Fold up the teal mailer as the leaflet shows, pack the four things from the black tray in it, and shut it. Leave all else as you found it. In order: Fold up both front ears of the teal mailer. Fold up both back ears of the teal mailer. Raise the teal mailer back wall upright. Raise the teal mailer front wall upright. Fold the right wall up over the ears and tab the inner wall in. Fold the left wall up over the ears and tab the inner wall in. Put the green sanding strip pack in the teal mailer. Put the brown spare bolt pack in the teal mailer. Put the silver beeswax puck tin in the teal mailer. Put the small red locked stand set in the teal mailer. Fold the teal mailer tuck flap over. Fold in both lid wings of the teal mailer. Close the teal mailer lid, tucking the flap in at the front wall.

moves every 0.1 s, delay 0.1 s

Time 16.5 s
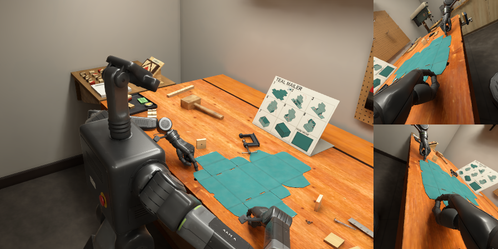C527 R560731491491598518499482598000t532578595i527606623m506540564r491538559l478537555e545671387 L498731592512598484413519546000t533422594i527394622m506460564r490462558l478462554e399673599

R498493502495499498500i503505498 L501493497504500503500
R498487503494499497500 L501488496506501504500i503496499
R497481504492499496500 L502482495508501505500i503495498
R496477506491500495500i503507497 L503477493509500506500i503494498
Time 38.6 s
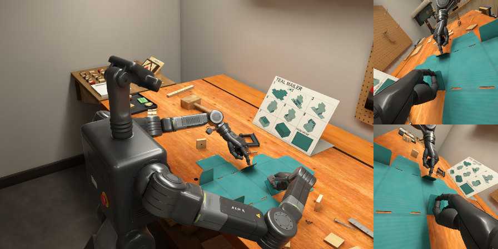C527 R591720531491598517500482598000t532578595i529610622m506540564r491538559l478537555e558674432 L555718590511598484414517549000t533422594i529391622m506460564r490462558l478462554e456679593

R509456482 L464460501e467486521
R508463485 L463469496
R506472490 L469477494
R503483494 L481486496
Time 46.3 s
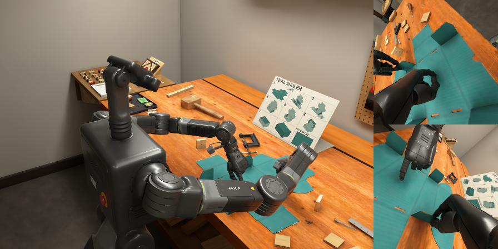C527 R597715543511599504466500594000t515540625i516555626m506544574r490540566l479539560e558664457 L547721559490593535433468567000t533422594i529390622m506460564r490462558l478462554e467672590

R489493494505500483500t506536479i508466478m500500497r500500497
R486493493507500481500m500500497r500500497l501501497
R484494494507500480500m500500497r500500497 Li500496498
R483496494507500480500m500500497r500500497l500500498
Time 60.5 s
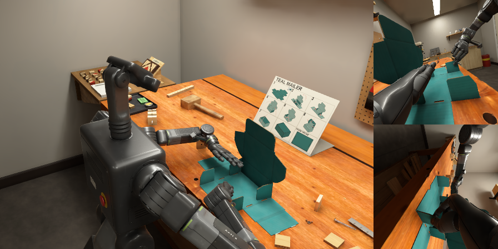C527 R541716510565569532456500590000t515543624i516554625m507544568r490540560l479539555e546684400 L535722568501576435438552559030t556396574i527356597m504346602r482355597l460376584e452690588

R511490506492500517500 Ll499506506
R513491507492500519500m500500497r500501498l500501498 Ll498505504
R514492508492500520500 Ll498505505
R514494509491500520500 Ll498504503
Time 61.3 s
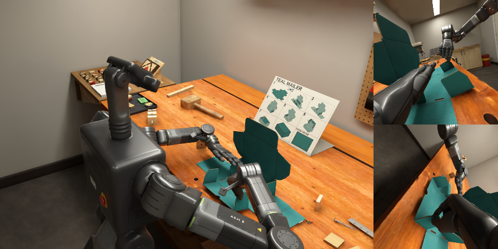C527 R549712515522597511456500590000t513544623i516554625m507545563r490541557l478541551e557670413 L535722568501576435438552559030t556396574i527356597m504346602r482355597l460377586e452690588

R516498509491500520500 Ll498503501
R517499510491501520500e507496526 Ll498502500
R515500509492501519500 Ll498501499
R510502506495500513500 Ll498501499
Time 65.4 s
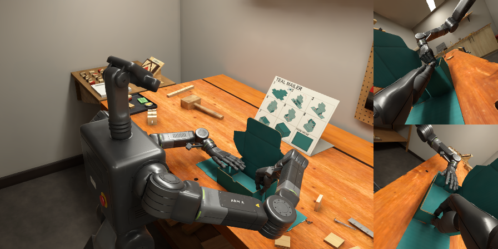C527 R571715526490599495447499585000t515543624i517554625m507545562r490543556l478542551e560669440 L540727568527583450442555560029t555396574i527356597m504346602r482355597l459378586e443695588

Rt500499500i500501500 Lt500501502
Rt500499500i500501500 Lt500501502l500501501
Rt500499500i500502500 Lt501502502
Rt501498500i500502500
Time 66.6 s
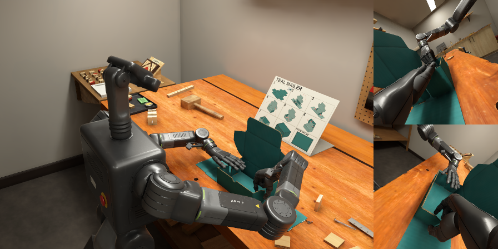C527 R571717525491599495447500585017t515524624i515570625m506543573r490541563l478539558e560670440 L540727568526582450441555560030t556396574i527356597m504346602r482355597l460377584e443695588

R499498500r500500502
R499487500r500500502
R500473500r500500502e505485498
R500463500 Lt499501502l499502503
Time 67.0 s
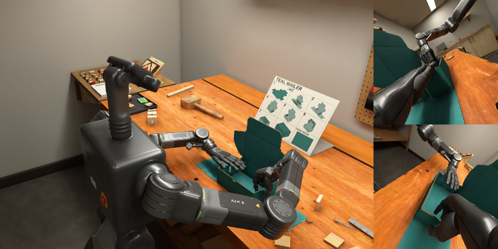C527 R571713525491599495447500585017t515524624i515570625m506543573r490541565l479539559e560668439 L540727568526582450441555560030t556396574i527356597m504346602r482355597l460378586e443695588

R500462498
R504467493500499498500 Ll499502503
R510473485501499496500 Ll499502502
R519481474501499492500 Lt499500501
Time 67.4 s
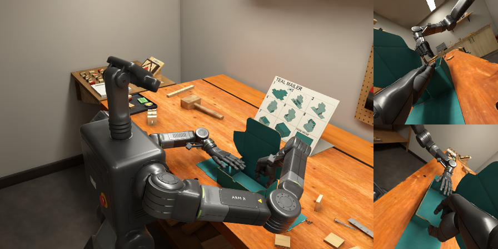C527 R573700523494600495446501584017t515524624i515570625m506543573r490541566l479539559e562662437 L540727568527582450442555560030t555396575i527356597m504346602r482355597l460376584e443695588

R526488464502499489500 Ll499503503
R530493457502498487500 Ll499503503
R531496455502498486500e497492461 Lt499500500l498502502
R532496454502498486500
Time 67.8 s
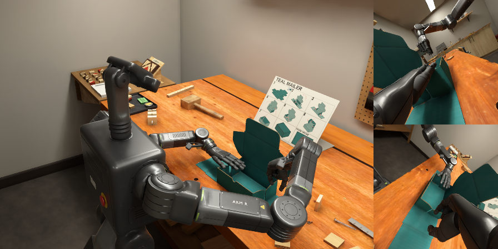C527 R583697511507600498445506583017t515524624i515570625m506543573r490541566l479539559e563660428 L540727568528582451442555560030t556397575i527356597m504346602r482355597l461377586e443695588

R533496455502498485500 Ll498502501
R532496456502498486500 Lt499500500
R530496459501499487500 Lt498499500l498502501
R524497466501499489500 Ll498502501
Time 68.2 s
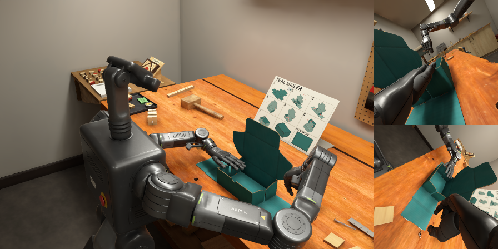C527 R599695492528596502445514583017t515524624i515570625m506543573r490541566l479539559e560657410 L540727568528583451442555560030t556396574i527356597m504346602r482355597l460378586e443695588

R517498476501499492500 Ll498502500
R509499488 Ll498502500
Ll498501499
Lt499500501l498500498
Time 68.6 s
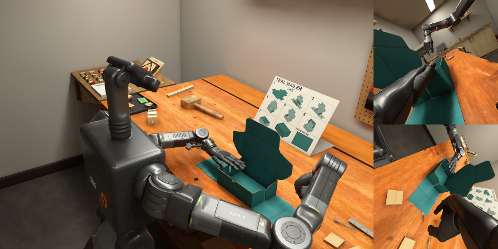C527 R604695486535594504446517582017t515524624i515570625m506543573r490541566l479539559e559657406 L540727568528583451442555560029t555396574i527356597m504346602r482355597l460378586e443695588

Ll498499497
Ll498499497
Lt500501501l498499496
L499507500l499499497
Rt500497501i500504501m500500504 Lt499501501l499499496
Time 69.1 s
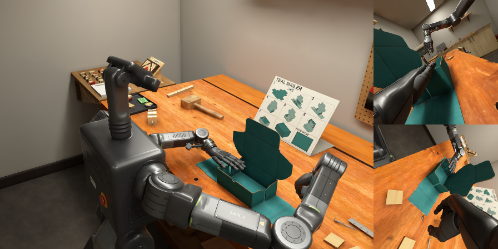C527 R604695486534594504446517582017t515524624i515570625m506543573r490541566l479539559e559657406 L540727568527583451442555560029t555396574i527356597m504346602r482355597l459375583e443695587

Rt500487502i500513502m499504521r500496510l501499504 Ll499499496
Rt500474501i501526501m498526543r499505535l501499523 Lt498500502l498499496
Rt500470498i505528498m498550545r496536554l498521545 Lt502501502l498499496
Rt500476497i503519497m499557530r498561544l491555542 Lt501501502l498499495
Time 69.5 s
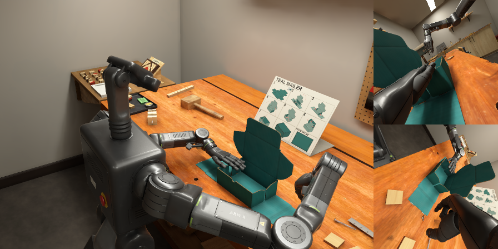C527 R604695486534594504446517582039t515512626i515584628m505547596r490537579l480537566e559657406 L540727568527583450442555560029t555396574i527356597m504346602r482355597l460374581e443695587

Ri505510497m500534510r499561520l492560521 Lt500501502l498499495
Rm500519500l496540500 Lt500502502
Ri502506498m500508499r500515498l501516495 Ll501501500
Rl501508496 Lt500502503
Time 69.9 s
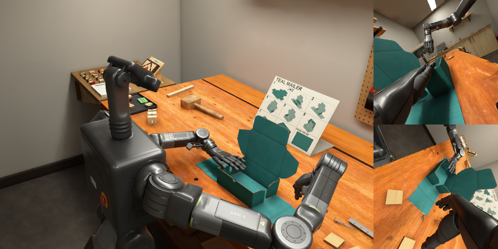C527 R604695486534594504446517582096t515488623i521601626m504601626r488603623l472595607e559657406 L540728569526582450441555559029t555395573i527356597m504346602r482355597l457372575e443695587

Rl500506497 Lt499501503l502502503
R499500499l499504498 Lt500502503l501502504
R503510494 Lt500502503l501502504
R508524488e497506495 Lt501502503l501502505
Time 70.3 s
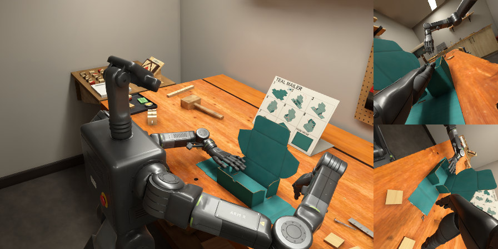C527 R604695486534594504446517582096t515488623i521602625m504606625r487607622l472604603e559657406 L540727568525582449440555559029t554395574i527356597m504346602r482355597l458373577e443695587

R511535483e495507492 Lt500501503
R511537483e495510494 Ll501503505
R509534487 Lt501502502
R506532491 Lt502502502l500503504
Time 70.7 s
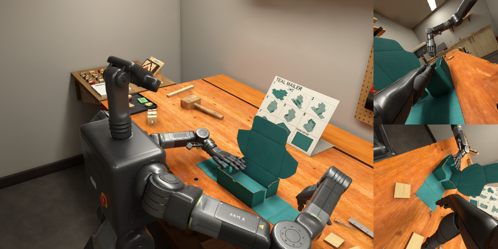C527 R608706481534594504446517582096t515488623i521602625m504606625r487607622l472604602e557660404 L540727568526582450441555559030t555396575i527356597m504346602r482355597l460374580e443695587

R502528497 Ll500503504
R499525501 Lt502502502l500503505
R497520504 Ll500503505
R497517504 Lt501501501
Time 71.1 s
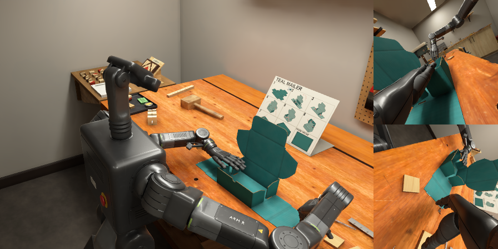C527 R609719479534594504446517582096t515488623i521602625m504606625r487607622l472604602e556665404 L540727568526582450441555559030t556397575i527356597m504346602r482355597l460375582e443695587

R498513503 Ll499505506
R499511502 Lt500501501l499505506
R499507501 Ll499505506
R499505501 Ll498505506
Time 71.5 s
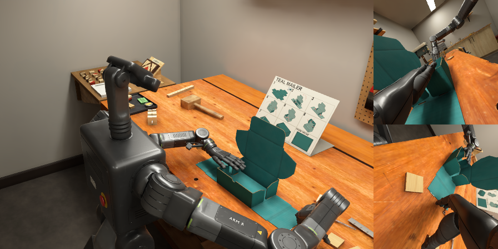C527 R609724479534594504446517582096t515488623i521602625m504606625r487607622l472604602e556667405 L540727568527582450442555560030t557397575i527356597m504346602r482355597l461376584e443695587

Lt499500501l498505505
Ri501505499 Ll498504504
Ri501505498 Lt499500501l497503503
Ri501505498 Ll498503503
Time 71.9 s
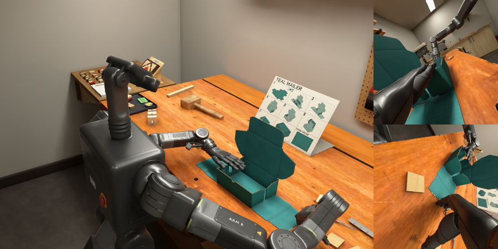C527 R609724479534594504446516582096t515488623i520604625m504606625r487607622l472604602e556667405 L540727568527583451442555560030t557396574i527356597m504346602r482355597l461378586e443695587

Ri501505499 Ll498504503
Ri502504499 Lt499500502l498504504
R498501504
R495501509i502500500 Lt498500502l498503503
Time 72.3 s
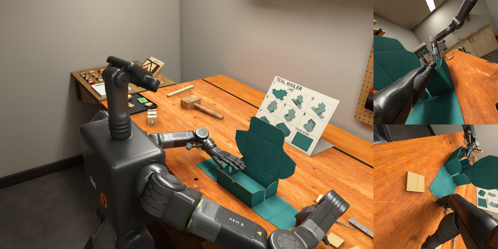C527 R609725479534594504446516582096t515488623i521608623m504606625r487607622l472604602e556667405 L540727568527583450442555560030t557396574i527356597m504346602r482355597l460378586e443695587

R493501511 Ll498503503
R494501509i501499500 Lt499500501
R497501505 Lt500501501
R498500503500499500500i501505499
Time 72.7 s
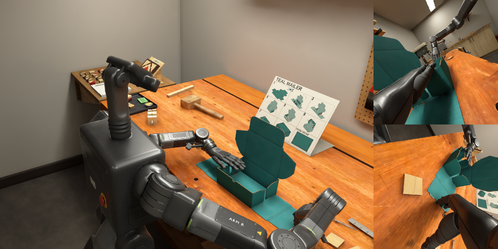C527 R607724482534594504446516582096t515488623i521602625m504606625r487607622l472604602e556667405 L540727568527583451442555560030t555396575i527356597m504346602r482355597l460378586e443695587

R499497503501500500500i501506498 Lt500501501
R499493503502500501500 Lt500501501l499502502
R499488503503500502500i500507497 Lt499500501
R498485504505500503500i500508497
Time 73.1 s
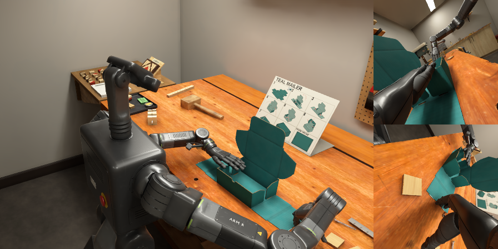C527 R607724482534594505446515583096t515488623i522602625m504606625r487607622l472604602e556667405 L540727568527583450442555560030t555396574i527356597m504346602r482355597l460378585e443695587

R497484505506500504500i499506498 Lt500501502
R495484507507500505500i499503499 Lt499501502l499503503
R494484510508500505500i499502500e500496497
R493484512508500505500i499503500e500497498 Ll499503504
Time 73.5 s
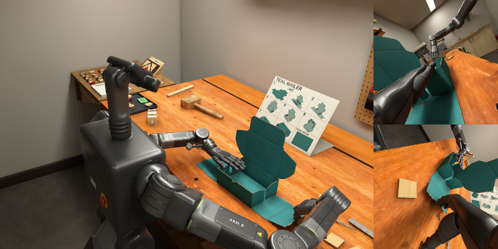C527 R606718483529595512445507583096t515488623i522600625m504606625r487607622l472604602e556667404 L540727568527583450442555560030t555396574i527356597m504346602r482355597l460377585e443695587

R492485513507500504500i499504499 Lt499501502l499503504
R491487514507499504500i499509497 Ll499503504
R491492513506499504500i500511496 Lt498500502
R494495510i500512497 Ll499503503
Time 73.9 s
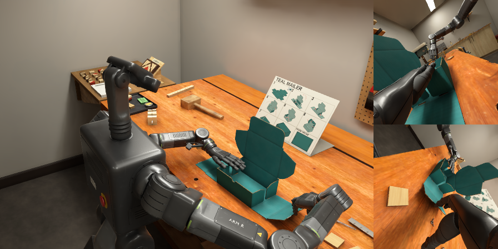C527 R603713487523595521445495583096t515488623i520593627m504606625r487607622l472604602e556666404 L540727568527583451442555560030t554396575i527356597m504346602r482355597l460377585e443695588

Lt499500501
Ri501507499 Lt500501500
R499501503500500500500i501506499 Lt501501500
Ri501505499
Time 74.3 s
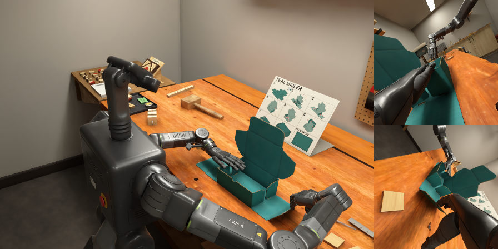C527 R602712488521595524445492583096t515488623i520598626m504606625r487607622l472604602e556667404 L540727568527583451442555560029t554396574i527356597m504346602r482355597l460377585e443695588

Lt500500501
R500499500499500499500t500504501i501497500m500496500r500495500l500497502 Lt500501502
R506497492497500498500t500510501i501492500m500490500r500490500l500493504
R511499484494500496500t500511501i501491499m500488500r500489500l501491504 Lt500501502
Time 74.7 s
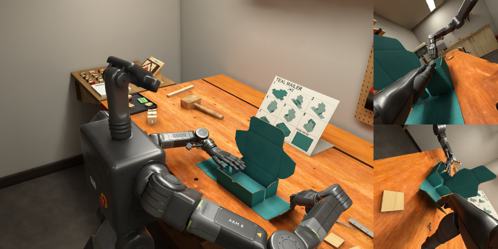C527 R602712488522595524445492583096t515489623i520596626m504606625r487606622l472604603e556667404 L540727568527583450442555560030t555396574i527356597m504346602r482355597l460377585e443695588

R515510479490500494500t500513500i500493499m500488500r500490499l501491504 Ll498502503
R513522482490500492500t500512500i500497500m500488500r500489500l500492503
R510530491495498490500t500504500i500498500m500499500r500491500l500493502
R506530500501496488500t500514500i500491500m500496500 Ll498505505
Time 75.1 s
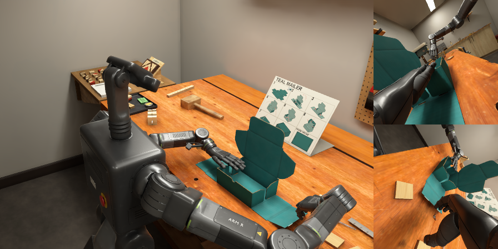C527 R608717480530594513444506583067t515506624i521587626m504589625r488590622l472591608e555667403 L540727568527583451442555560030t556396575i527356597m504346602r482355597l460375584e443695588

R502522506507496490500t500502500i500499500m500497500 Ll498506506
R500511506509498492500t500511500i500497500m500495500
R500504504507499496500t500496500i500504500 Ll498503502
Ll499502502
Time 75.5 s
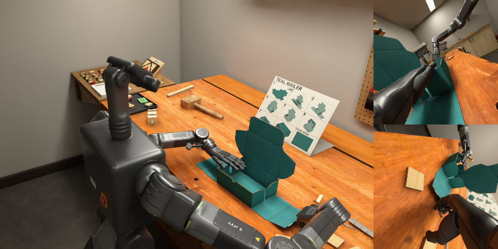C527 R610724482540589521442507581058t515512624i521583626m504586625r488586622l473588609e553670401 L540727568527583451442555560030t556396574i527356597m504346602r482355597l460378586e443695588

hold
R500499501 Ll499501502
hold
hold
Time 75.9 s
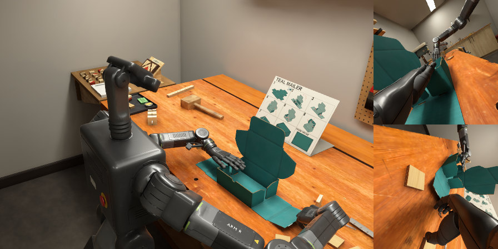C527 R610725482541588524442505581061t515509625i521585626m504585625r488586622l473588609e553671400 L540727568527583450442555560030t556396574i527356597m504346602r482355597l460377585e443695587

Ll499503503
Ll499502502
R497501506501501501500 Ll499503503
R493503513503501502500 Ll499504504
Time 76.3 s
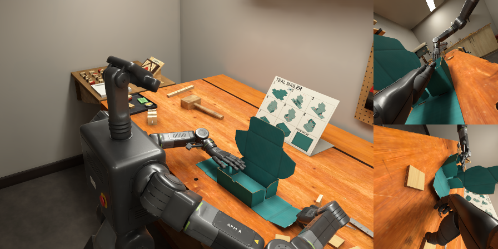C527 R610725482541588524442505581062t515508625i521585626m504585625r488586622l473588609e553671400 L540727568527583450442555560030t556396574i527356597m504346602r482355597l460376584e443695588

R492504517e502502505
R494502516
R496492514503500502500 Ll499503504
R495481516506499504500i500504500m500502500 Ll499503504
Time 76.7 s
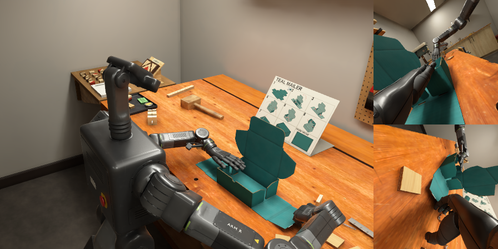C527 R608726486540588526442502582059t515508625i521582626m504583625r488586622l473588609e553671402 L540727568527583450442555560030t556396574i527356597m504346602r482355597l460378585e443695588

R495472515508499505500i500505500m500502500 Ll499503503
R495469516509500506500 Ll499503503
R495472516510500507500i500507499
R495476517510500507500i500507499 Lt499501501
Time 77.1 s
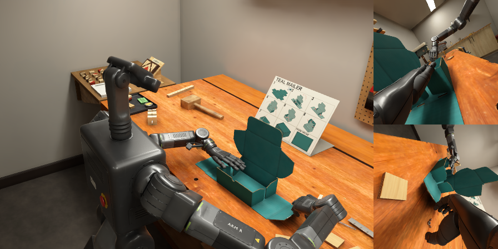C527 R605716492533588535442489581060t515508625i521583626m504585625r488586622l473588609e554671403 L540727568527583450442555560030t556396574i527356597m504346602r482355597l460378586e443695588

R495480518510500507500
R494481519510500507500
R493483520511500507500 Ll500502502
R492486520511500507500 Lt502502502
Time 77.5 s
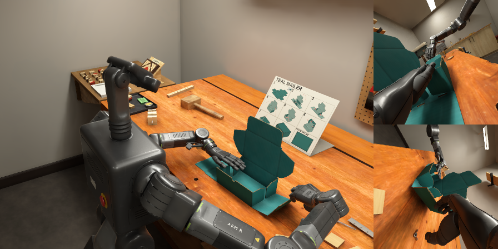C527 R603708499524585547444472578063t515508625i521586625m504586625r488586622l473588609e554673406 L540727568527583450441555560030t554396574i527356597m504346602r482355597l460378586e443695588

R490488522511500507500 Lt503502502l500501501
R490489522511500507500i501502500e500507508 Lt503502502
R485491528512500508500
R478493537514500509500i500501501
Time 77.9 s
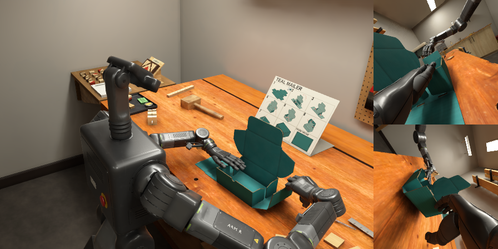C527 R599704506516580558447458574063t515508625i521587625m504586625r488586622l473588609e554675408 L540727568526582450441555559030t557396573i527356597m504346602r482355597l461378585e443695588

R471499544515500509500i500501501 Ll499502502
R469505545513500508500i500500501 Lt500502503
R471512543510500507500e491524520
R473518540508500506500i500499500e491523522
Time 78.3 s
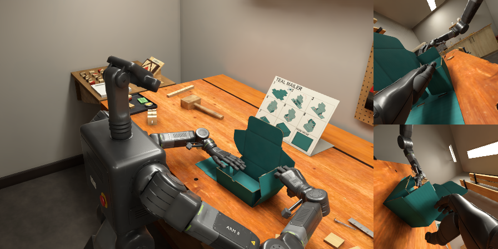C527 R588703523506569572454438563063t515508625i521588626m504586625r488586622l473588609e550686416 L540727568526582450441555559030t557397574i527356597m504346602r482355597l460378585e443695588

R479518531502500501500e495513516 Ll499502502
R486511519495501496500i500498499
R491505511489500492500 Ll499502503
R492504508486500491500 Lt500501503
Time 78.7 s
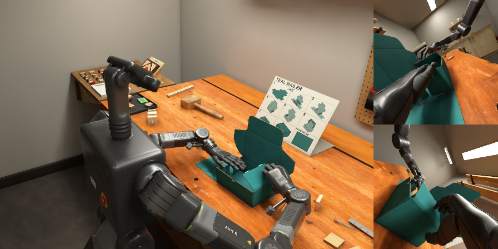C527 R580708533505567574456435562062t515508625i521586626m504586625r488586622l473588609e549689420 L540727568526582450441555559031t557397574i527356597m504346602r482355597l460378586e443695588

R493504508485500490500i501500500 Lt499501503l499501502
R495506507484500489500 Lt497500503l499502502
R496507506483500489500 Lt494500503
R497508504482500489500e515471508
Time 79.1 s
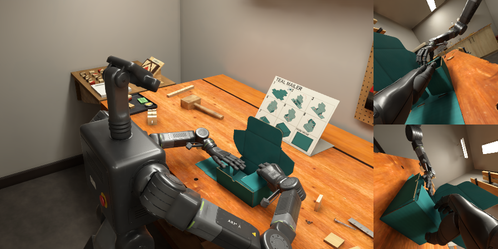C527 R578711536517580558447457573062t515508625i521586625m504586625r488586622l473588609e555679421 L540726568527582450442555560030t556397575i527356597m504346602r482355597l460376585e443695588

R499506503487500492500e512477507 Lt496500502l498505505
R500504502493500495500i501499501e506488504 Lt498500501l498501501
Lt498500501
Lt499500500l498500499
